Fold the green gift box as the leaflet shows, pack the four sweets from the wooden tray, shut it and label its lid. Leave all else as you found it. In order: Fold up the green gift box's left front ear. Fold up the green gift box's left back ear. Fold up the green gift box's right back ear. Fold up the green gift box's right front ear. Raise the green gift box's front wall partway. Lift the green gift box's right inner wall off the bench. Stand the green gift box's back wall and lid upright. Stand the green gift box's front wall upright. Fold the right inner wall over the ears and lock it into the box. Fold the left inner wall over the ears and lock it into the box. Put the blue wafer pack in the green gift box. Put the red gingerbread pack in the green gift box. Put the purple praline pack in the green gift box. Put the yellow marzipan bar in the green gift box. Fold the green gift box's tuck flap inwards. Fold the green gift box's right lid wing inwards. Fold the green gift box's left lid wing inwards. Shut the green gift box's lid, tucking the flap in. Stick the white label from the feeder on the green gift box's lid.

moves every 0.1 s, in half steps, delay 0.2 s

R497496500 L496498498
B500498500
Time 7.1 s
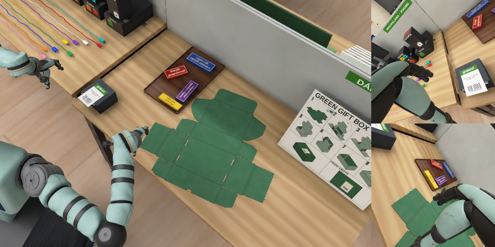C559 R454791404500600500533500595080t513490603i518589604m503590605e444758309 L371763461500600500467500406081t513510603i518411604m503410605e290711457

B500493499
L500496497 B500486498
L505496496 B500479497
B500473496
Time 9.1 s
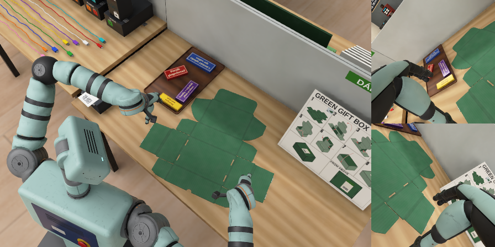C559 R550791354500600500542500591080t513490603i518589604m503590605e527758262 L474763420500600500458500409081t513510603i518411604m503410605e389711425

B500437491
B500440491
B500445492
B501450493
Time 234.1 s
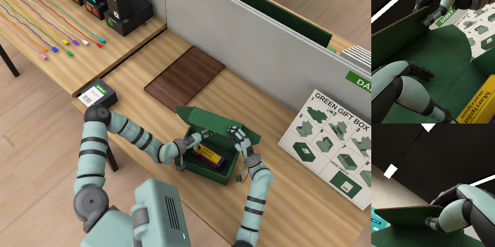C559 R539781408430512570512405529008t509536603i517555603m505558607e550823307 L519813419558573537439569461081t514509603i518412605m504410605e422752408

R537480479468500515500t502477501m499513499 Lt501508496
R547484475469500513500t502484500i501509500m499508499
R553486475471500515500i501500501 Lt501507497
R557490483469500516500i500496501 Lt502506497
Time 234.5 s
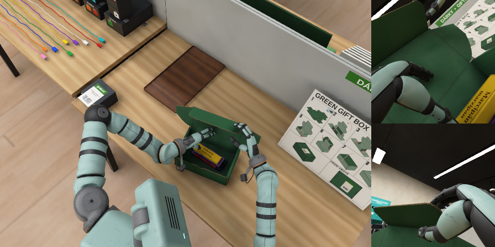C559 R546777404428522566524419553052t511511605i517580605m504572606e572815297 L519813419558573537439569461081t514509603i518412605m504410605e422753408

R561498503469498516500i500496500 Lt502506497
R565506523470498518500i500495500m500499500 Lt502506497
R569516543470496521500
R571524555472496519500
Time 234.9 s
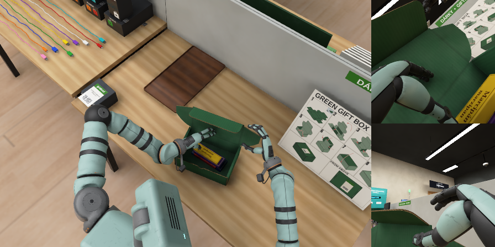C559 R557776402425528560531434569057t513505604i518576606m504574605e582806293 L519813418558572537439569461081t514508603i518412605m504411605e422753408

R572526562472498519500
R568528560470498518500
R554532554470498518500
R534536542470500518500
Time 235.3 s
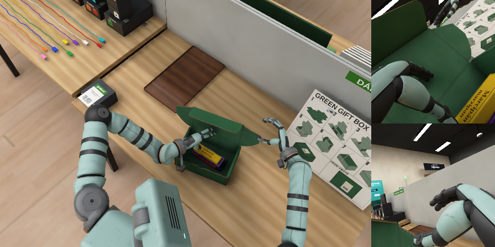C559 R573781413419528551537456582056t513505604i518573606m504573605e582798304 L519813419558572538439569461081t514508602i518412605m504411605e422753408

R501544526469500516500 Lm499499500
R474552512469500513500
R459556504472502511500
R457550500475502511500e502510493
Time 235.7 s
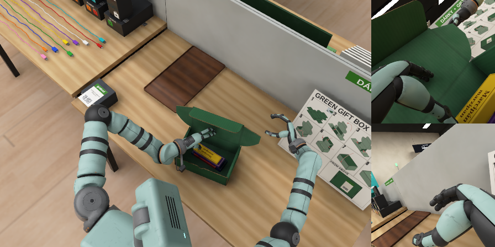C559 R580789422414527543540481590056t513505604i518573606m504573605e578788316 L519813419558572537439569461081t514508602i518412605m504411605e422753408

R475528498484500506500
hold
hold
R496496495
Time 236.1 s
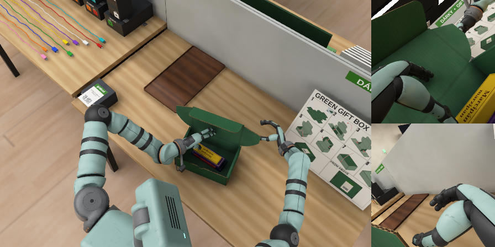C559 R573799423412528539541500591055t513505604i518573606m504573605e579790315 L519813418558572537439569461081t514508602i518412605m503410605e422753408

R489496478
R482498458 Lm499499499
R474500451
R468500454
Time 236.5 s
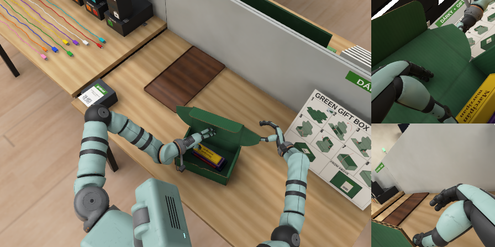C559 R571799420412528539541500591055t513505604i518573606m504573605e582792308 L519813419558572537439569461081t515508602i518412605m503410605e422753408

R462500462 Lm499499500
R453500470t500496500
R446498483 Lm499498500
R445496497t499494500
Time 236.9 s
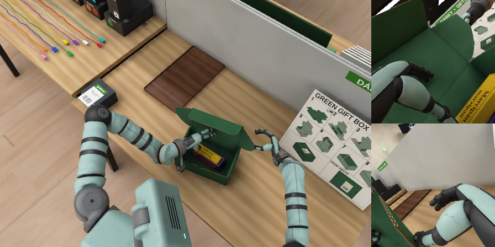C559 R564800411413528539541500591052t513509604i518573606m504573605e587795298 L519813418558572538439569462081t514508602i518412605m504411605e422753408

R448494513t499494500
R450492525t500494500
R456492535 Lm499497500
R465494539
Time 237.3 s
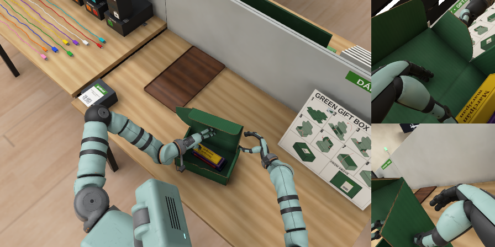C559 R554799410412528539541500591055t512506604i518573606m504573605e587794299 L519813418558572538439569461081t514508602i518412605m504411605e422753408

R480496525
R492496509t502500500
Rt502501500
Rt502502501 Lm500499501
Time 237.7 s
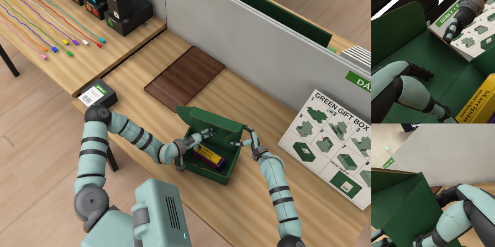C559 R547798417412528539540500591059t511501604i518573606m504573605e584793306 L519813418558573537439569461081t515508602i518412605m503409605e422753408

R496498498t502501500i500498499m500497500 Lm500500501
R482502489t501501500i500496500m500495500
R469504482500498500500i500495500m500495500e509494492
R472502490i500494500m500495500 Lm500501500
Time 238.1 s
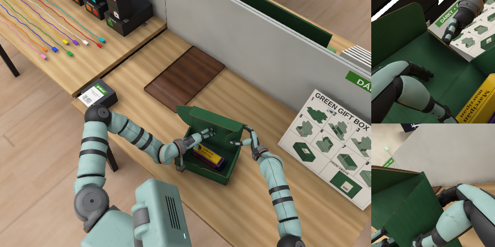C559 R547798417412528539541500591058t512502605i518573605m504573605e584793306 L519813418558573537439569461081t515508602i518412605m503409606e422753408

R486498502i500495500m500495500
R491498508t500502500i500499500m499500500 Lm500501499
R494498508t501508501i500498500m499500500
R495498507t501510501i500497500m500499500
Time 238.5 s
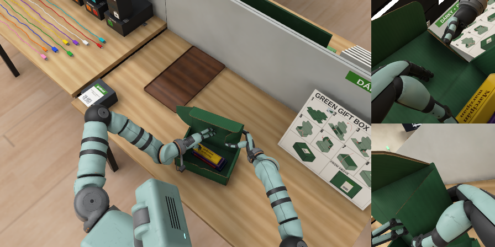C559 R542799415412528538540500592053t512502604i518567605m504567605e585791305 L519813418558572537439569461081t515508602i518412605m503410606e422753408

R497498508t501508501m500499500 Lt500506498
R498498507t500507500i500496500m501498500
R500498506t500506499m500497499
R500498506t500506499i500497499
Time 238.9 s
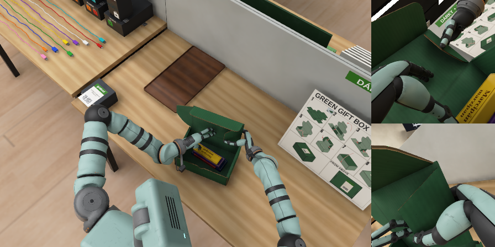C559 R541799417412528538540500592045t513508605i518565605m503566605e584792307 L519813418558572537439569461081t515508602i518412605m503411605e422753408

R501496504t500507499i500496499m500496500
R502496506i500496499m500496500
R502498506t500506500i500496500
R502498506t500506500i500496500m500497500
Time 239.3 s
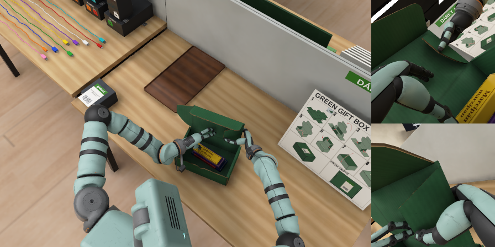C559 R542799418412528538540500592037t513512604i518561605m503563604e583792308 L519813418558573537439569461081t515508602i518412605m503410605e422753408

R501498504m500497500
R501498504t500506499i500496500m500497500 Lt500506497
R501498504t500507499i500496500m500497500
R501498504t500507499i500496500m500497500
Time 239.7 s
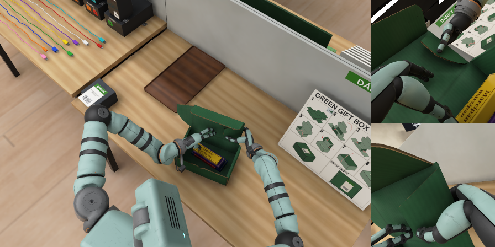C559 R542799420412528538540500592030t513516605i518557605m503559605e582792309 L519813418558573537439569461081t515508602i518412605m503410605e422753408

R501496504t500508499i500495499m500496500
Rt501509499i500495499m500496500 Lt499506498
Rt501510498i500494498m500496499
Rt501510497i500493498m500496499
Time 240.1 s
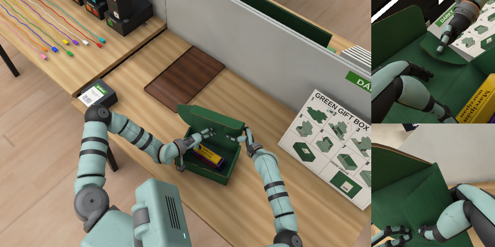C559 R543799421412528538540500592021t513520604i518553605m503555605e581792310 L519813419558573537439569461081t515508602i518412605m503410605e422753408

Rt500509497i499493498m500496499
Rt500507498i499494498
Ri500495499m500497500
Rt500505499i500495499
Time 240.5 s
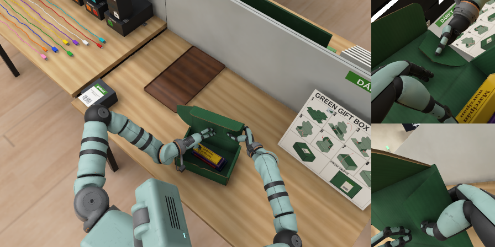C559 R542799421412528538540500592009t513528602i518548603m503550604e581792310 L519813418558573537439569461081t515508602i518412605m503410605e422753408

Rt500506499i500494499m500498500
Rt501507499m500498500
Rt501508498i500493498m500497499 Lt499506497
Rt501509498i500492498
Rm500497499
R499498498i499492497m500497499
Rt500510497i499492497m500496500
Rt500511497
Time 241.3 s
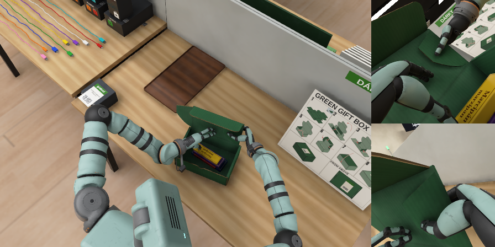C559 R543799421412528538540500592006t513528604i518546605m503547604e581792310 L519813418558573537439569461081t514508602i518412605m503410605e422753408

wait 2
Lt500506498
Le493528501
Le469562501
L499506498t501505498e455588497
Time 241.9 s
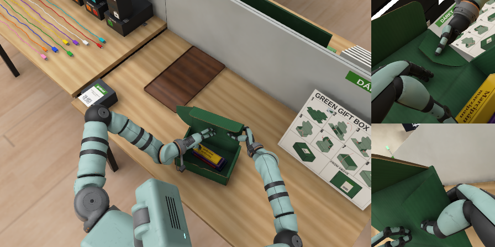C559 R543799421412528538540500592005t513528604i518546605m503546605e581792310 L519813418558572537439569461081t514508602i518412605m503410605e422753408

Ri499492497m501496498 Le452598491
Le460600484
L500504500t501506498e465602478
Le472604471
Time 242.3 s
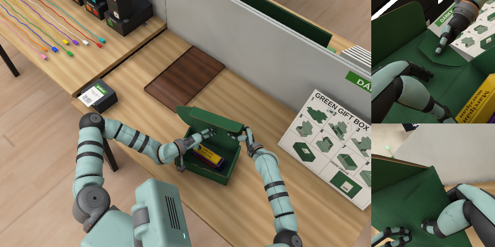C559 R543799421412528538540500592005t513528604i518546605m503546605e581792310 L519814418557573537439568461081t514508602i518412605m503410605e413767407

Le477606464
Le485606458
Le494608450
Le501608443
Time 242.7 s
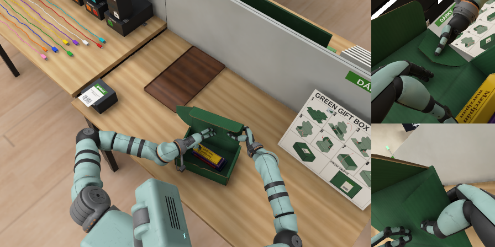C559 R543799421412528538540500592005t513528604i518546605m504546605e581792310 L519814418557573537438568461081t514509602i518412605m503410605e406787402

L500504500e510604436
Le519602428
L500502500e530596421
L500502500503498497500t500505498e539590416
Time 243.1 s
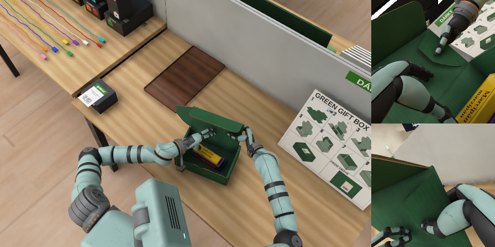C559 R543799421412528538540500592005t513528604i518546605m504546605e581792310 L519814418557573537438568460081t515509602i518412605m503410605e407812388

Le544578417
L498504501e531550444
Lt499505498
L500504500
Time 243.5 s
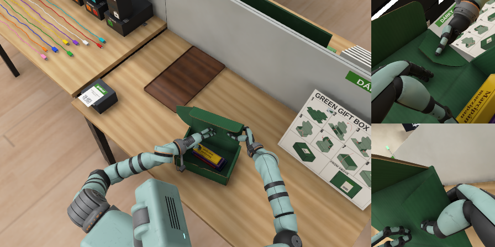C559 R543799421412528538540500592005t513528604i518546605m504546605e581792310 L519814418558573537439568460081t515509602i518412605m503410605e414826374

hold
hold
Rt500506499i500496499m500498499 Lt498496501i500506500m500506500
R497498497t499500500i500499500m500499500 Lt498489502i500511500m500512500
R498498494t500499500i500501500m500501500 Lt498489502i500512500m500513500
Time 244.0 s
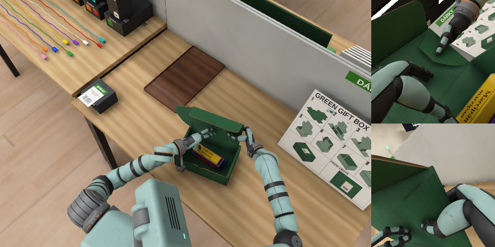C559 R543799421412528538540500592005t513528604i518546605m504546605e581792310 L519814418557573537439568460081t515509602i518412605m503410605e415827373

R498498491t500499500i500502500m500502500 L499496498502500496500t498490502i500505500m500506500
R501498489t500498500i500503500m500503500 L483468480499500496500t499494499i500504500m500505500
R504498489t500498500i500503500m500503500 L466440466492498494500t499504499i500505500m500502500
R507496486t500492499i500511499m500511499 L455450481481498490500t500491501i500512500m500508500
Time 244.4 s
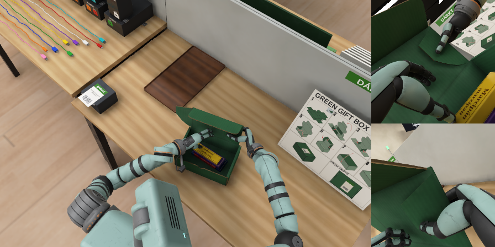C559 R543799420412528538540500592009t513525605i518547605m504547605e582792309 L519814418558573538439569460060t513496606i518424605m503423605e415827373

R508496485t500485499i500517499m500515499 L450474504471500488500t500499499i500500501m500502500
R508496485t500479498i500522499m500519499 L448486516468502488500t500492499i500503500m500502500
R511496485t500475497i500519500m500519500 L449492520467502486500t501485497i499507499m500504499
R517490480t500472496i500517500m500519500 L449492520467500486500t500503499i500497499m500499500
